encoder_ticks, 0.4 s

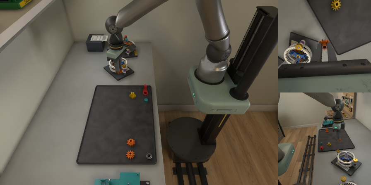R joints -22 26 -21 101 11 54 20, 545 49 127, 0 0 -100, 40 91 0, 13. Torso joints 512. Base. Camera 441 762 662, 0 -71 -71, -100 0 1
1794,2345,1804,3201,2178,2668,2276,13,512,0,0,2048

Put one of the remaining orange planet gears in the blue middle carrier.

1899,2375,1775,3138,2201,2710,2159,7,512,0,0,2048
